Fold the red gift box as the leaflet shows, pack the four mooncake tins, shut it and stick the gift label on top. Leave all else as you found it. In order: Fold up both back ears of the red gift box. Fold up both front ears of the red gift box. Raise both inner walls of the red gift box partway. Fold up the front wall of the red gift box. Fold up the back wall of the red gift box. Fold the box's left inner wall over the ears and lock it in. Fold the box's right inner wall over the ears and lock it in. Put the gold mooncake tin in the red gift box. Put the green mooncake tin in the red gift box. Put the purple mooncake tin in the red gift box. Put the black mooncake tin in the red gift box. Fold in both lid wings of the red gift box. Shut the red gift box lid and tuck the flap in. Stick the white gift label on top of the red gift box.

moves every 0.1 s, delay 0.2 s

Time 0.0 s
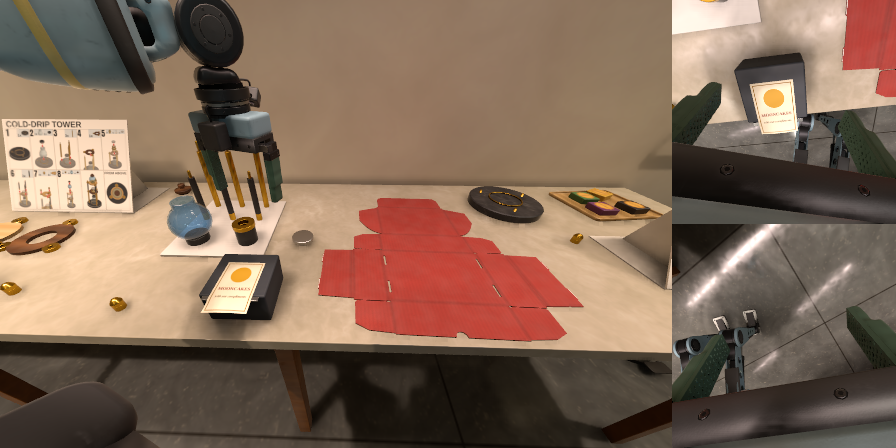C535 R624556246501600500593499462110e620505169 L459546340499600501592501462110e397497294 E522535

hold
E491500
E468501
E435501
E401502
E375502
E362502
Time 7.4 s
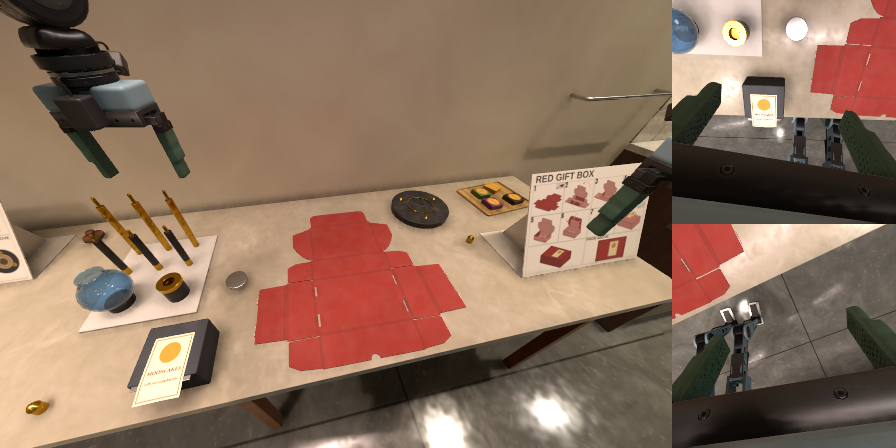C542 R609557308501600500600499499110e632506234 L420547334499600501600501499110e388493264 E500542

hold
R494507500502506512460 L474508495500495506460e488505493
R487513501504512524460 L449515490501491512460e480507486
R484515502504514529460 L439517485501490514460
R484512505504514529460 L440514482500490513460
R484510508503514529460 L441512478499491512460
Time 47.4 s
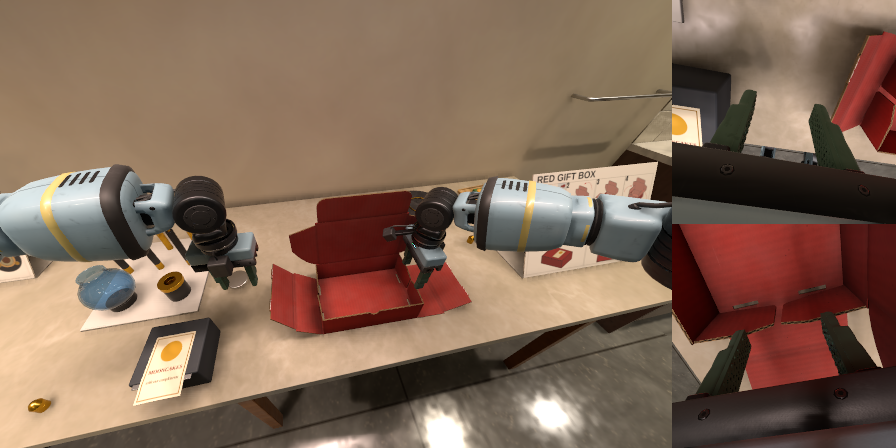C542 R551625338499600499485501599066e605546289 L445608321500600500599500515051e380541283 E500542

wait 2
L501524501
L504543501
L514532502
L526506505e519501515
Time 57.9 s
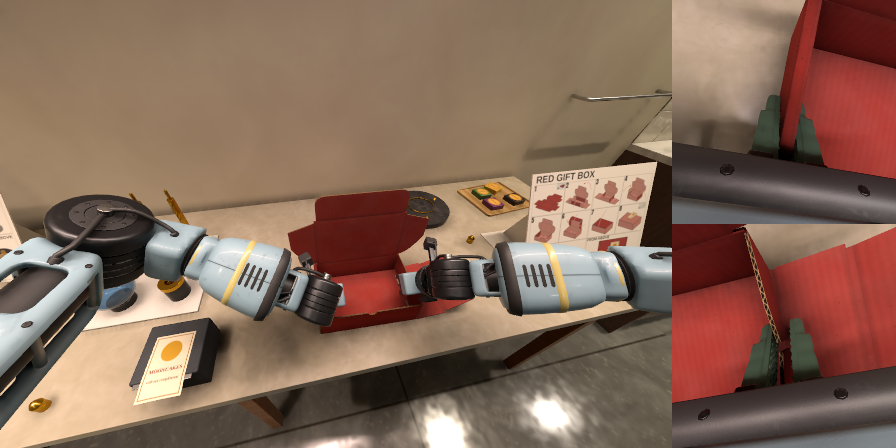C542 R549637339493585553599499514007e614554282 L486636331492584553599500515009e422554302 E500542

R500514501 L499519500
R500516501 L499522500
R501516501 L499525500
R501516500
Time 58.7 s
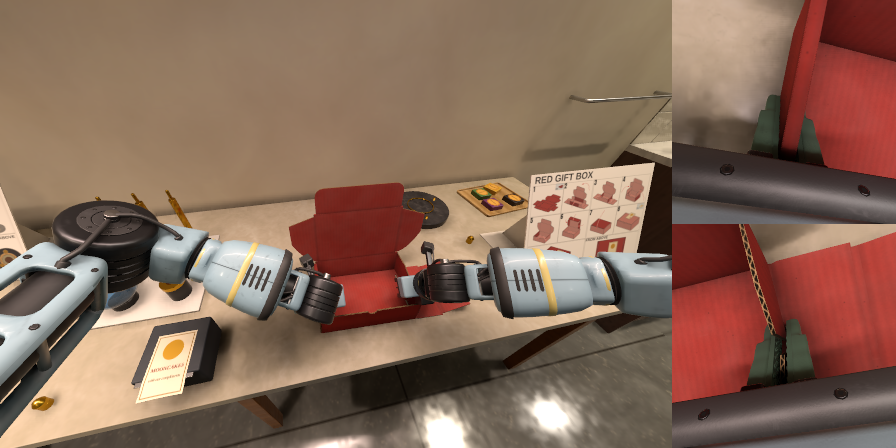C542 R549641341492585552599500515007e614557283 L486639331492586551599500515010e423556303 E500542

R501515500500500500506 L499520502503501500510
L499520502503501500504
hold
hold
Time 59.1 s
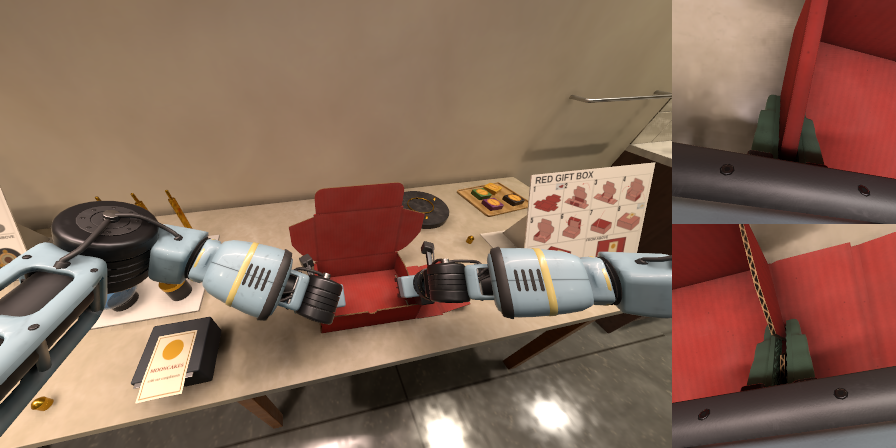C542 R549641340492585552599500515011e614557283 L486639331493586551599500515015e422557303 E500542

hold
hold
hold
hold
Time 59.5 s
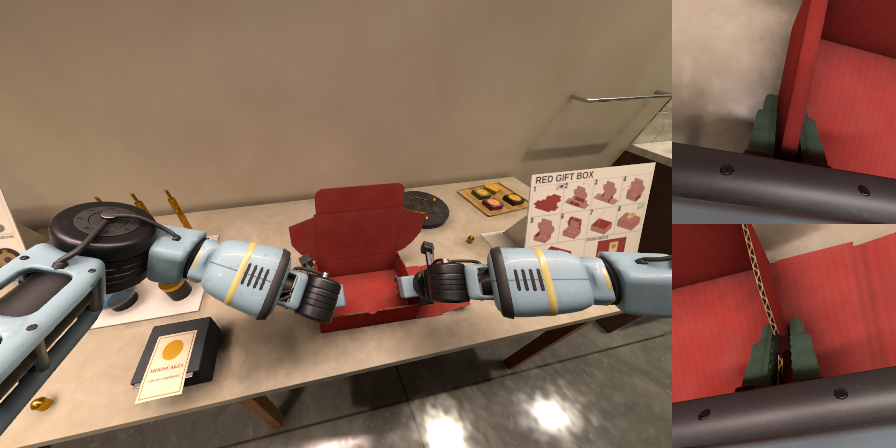C542 R549641340492585552599500515013e614557283 L487639331494587549599498515014e422557303 E500542

hold
R503497500501500500511
R504479498e508485496
R502462500
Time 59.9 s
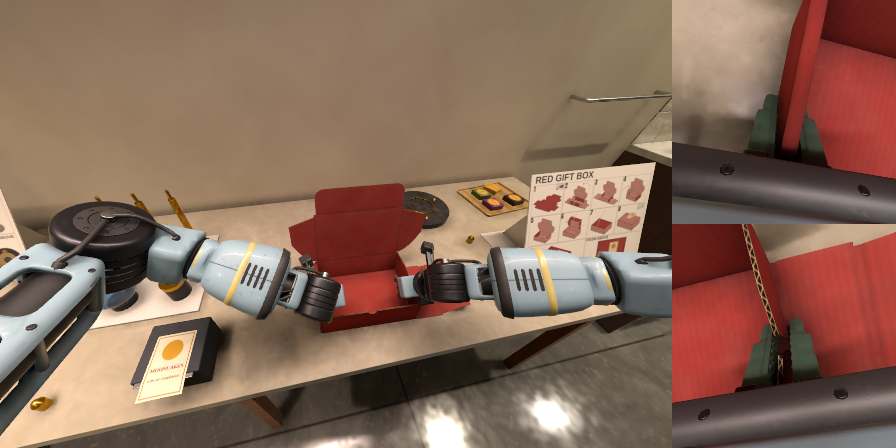C542 R549641340492585552599500515013e614557283 L487639331494587549599498515014e422557303 E500542

R502457499499500499500
R508462501492500498500
R513469501484500497500
R517476502478500496500
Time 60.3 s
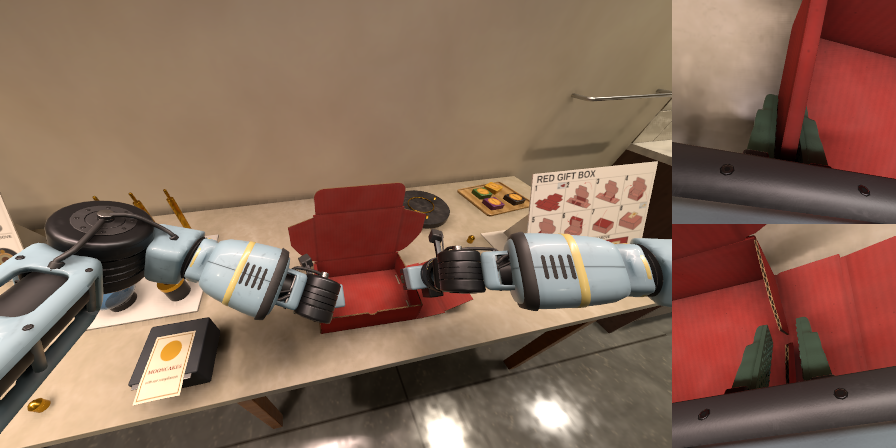C542 R550627338492585552599500515024e617548280 L487638330494587549599498515014e421556302 E500542

R517483502476500496500
R511492501484500497500
R503498501493500499500e497494502
hold
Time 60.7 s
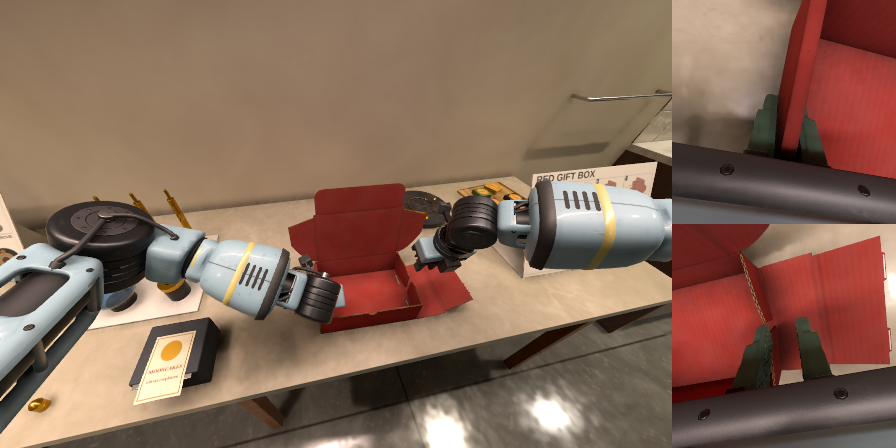C542 R555616338495595530599500515024e616538280 L487639330494587549599498515014e421556302 E500542

hold
hold
hold
R500503502
hold
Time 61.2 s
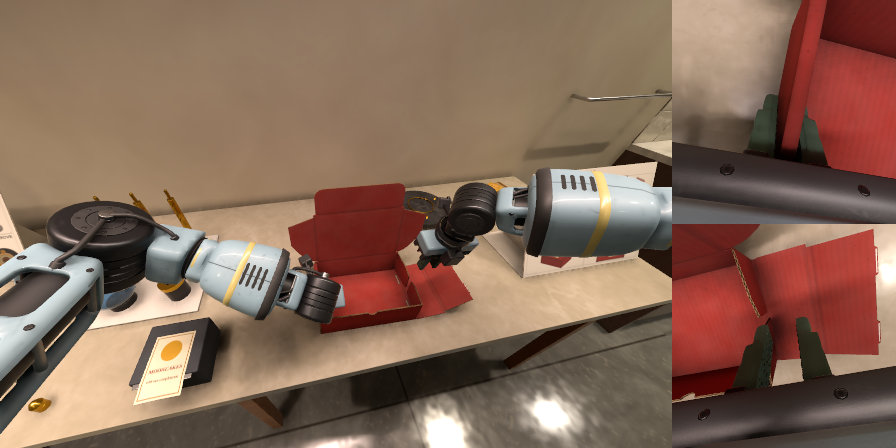C542 R557615338497598520599500515024e615536281 L487639330494587549599498515014e421556302 E500542

R501503503
hold
R500502502
hold
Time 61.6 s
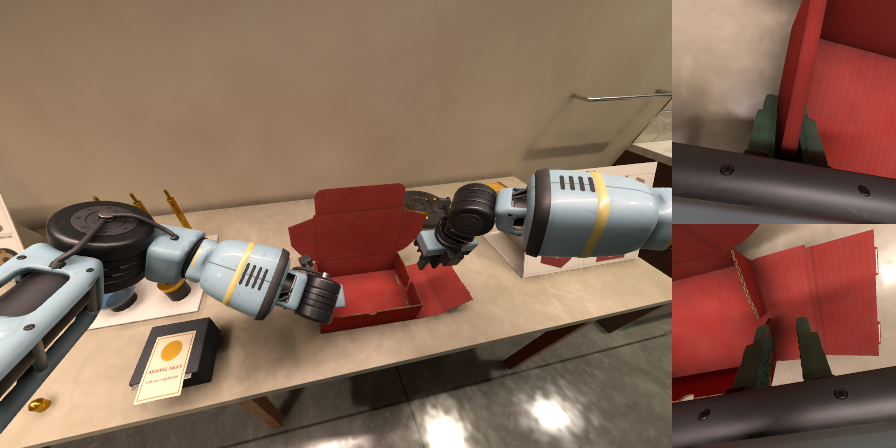C542 R557615338497598520599500515024e615537281 L487639330494587549599498515014e421556302 E500542

R511505503498500502500
R532510507494499505500
R548514509491499508500
R552516509491499509500e518514483
R551515510491499509500e513511486
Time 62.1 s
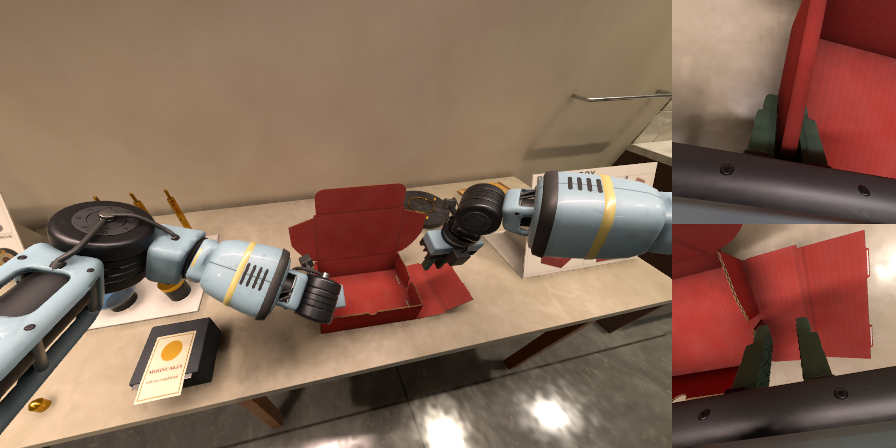C542 R563617339493598517599504515024e619539278 L487639330494587549599498515014e422556302 E500542

R551515510491499509500
R546519509491499509500
R537526507493499508500
R521531505495499506500
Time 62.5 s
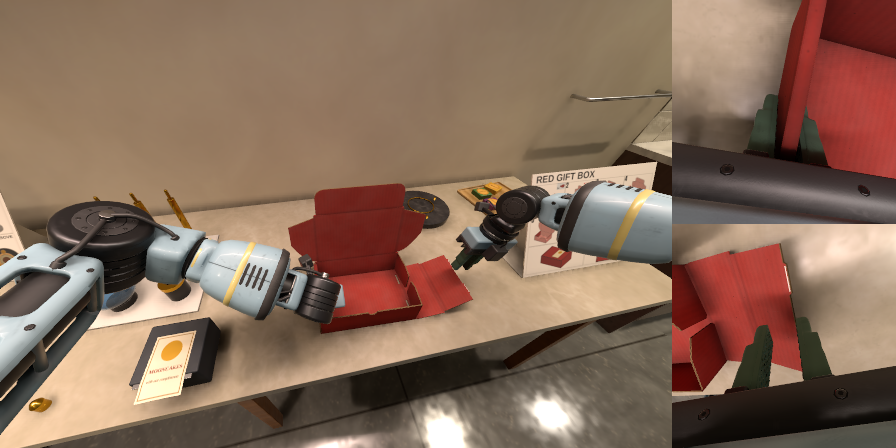C542 R586623342480598504597520515024e624545273 L487639330494587549599498514014e421556302 E500542

R505535503
R492530501499500502500
R484519499e495505505
R483505499500500499500
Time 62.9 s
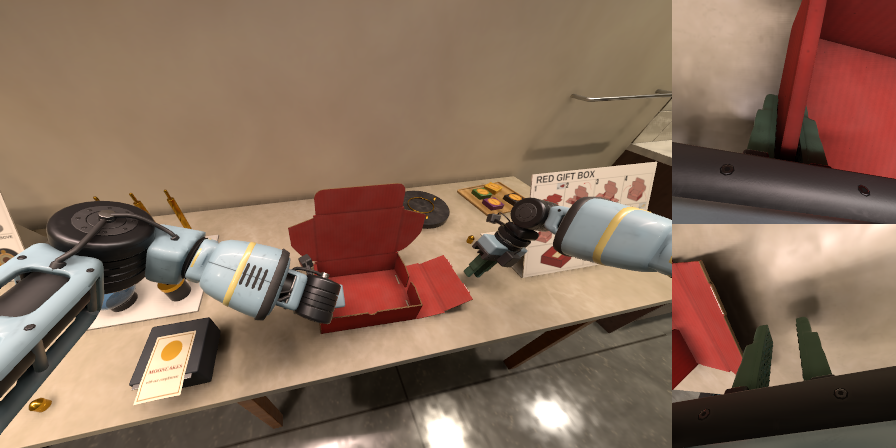C542 R596635343471596496594530514024e622554275 L487639330494587549599498514014e421556302 E500542

R486492499501500497500
R489483500501500495500
R490478499501500493500
R488475499501500491500
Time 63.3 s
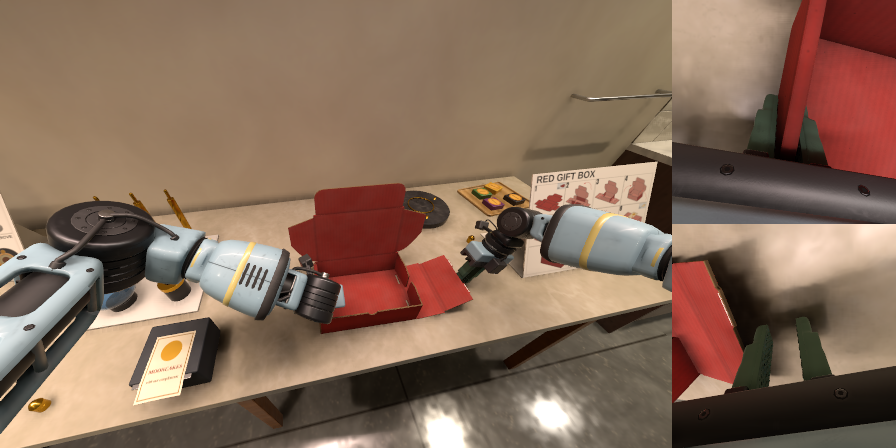C542 R590638342471596496595530514024e621553276 L487639330494587549599498514014e421556302 E500542

R486475499501500489500
R488481499501500490500
R493491500
hold
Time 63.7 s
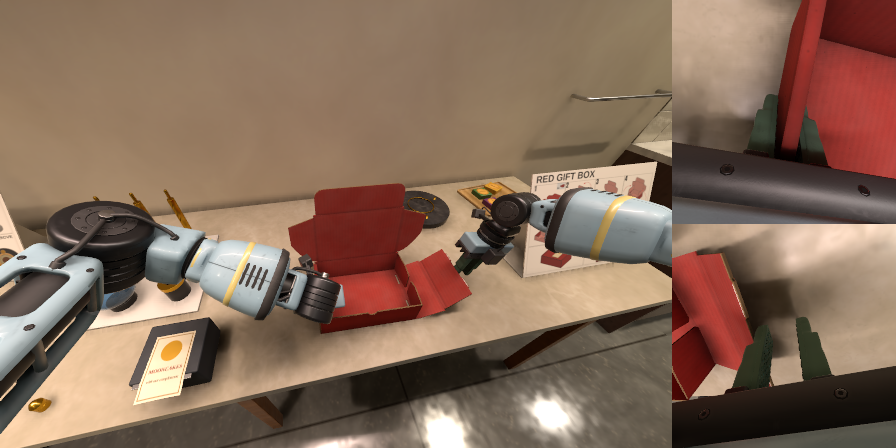C542 R585628341481598498597519514023e621546276 L487639330494587549599498514014e421556302 E500542

R500502502
hold
R497498502500500498536
R492492501501500494500e494488505
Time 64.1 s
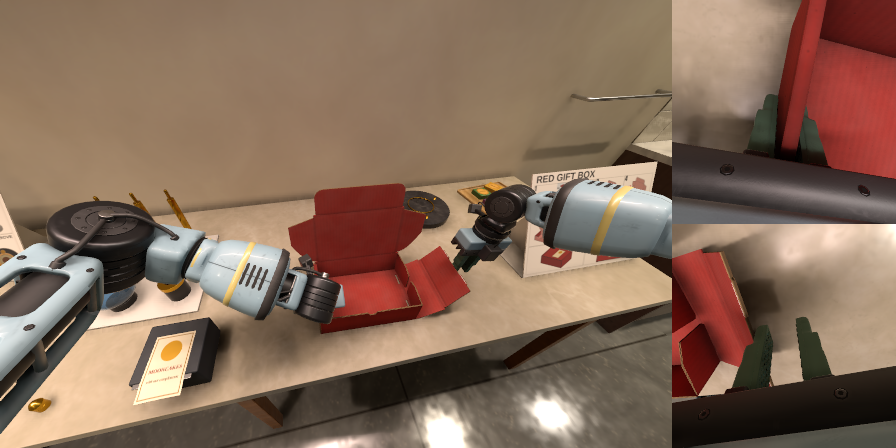C542 R583624341488599499598512514023e621544277 L487639330494587549599498514014e421556302 E500542

R485489499501500492500
R477489497500500492500
R473493496500499494500
R471495496
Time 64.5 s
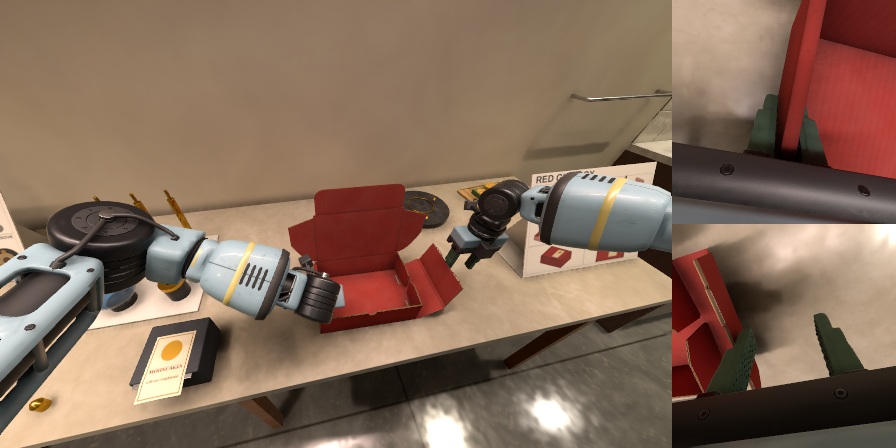C542 R580622341493600500599507514055e619540278 L486639330494587549599498514014e421556302 E500542

R470498496500500499500
R467501496501500500500
R468503497503500501500e488496509
R468504497505500501500
